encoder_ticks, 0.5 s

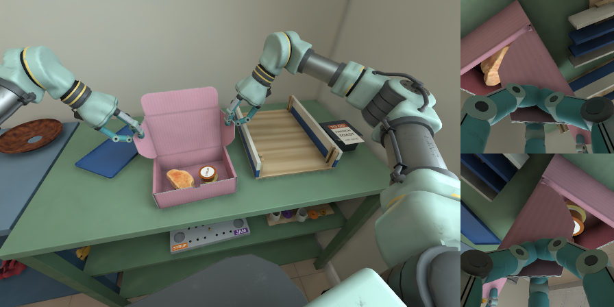R joints 92 53 -79 84 -97 92 14, 577 -255 197, 17 51 -85, -98 19 -8, 1, tips 0 -7 145, 7 0 146, -8 7 148. L joints 89 17 -71 59 -108 101 1, 626 19 198, 0 -53 -85, 99 -15 9, 0, tips 0 6 145, 8 -1 145, -8 -7 148. Torso joints 402. Base. Head -25 43. Camera 102 -36 544, 67 -31 -68, -42 -91 0
3092,2650,1147,3009,942,3093,2208,1,0,-7,145,7,0,146,-8,7,148,3060,2245,1244,2723,819,3201,2061,0,0,6,145,8,-1,145,-8,-7,148,402,0,0,2048,1769,2533

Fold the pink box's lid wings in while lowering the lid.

3059,2651,1176,3042,953,3062,2507,12,0,8,136,-15,-8,131,15,-11,130,3025,2247,1283,2771,809,3183,2368,11,0,-8,137,-13,8,132,14,11,130,402,0,0,2048,1769,2533
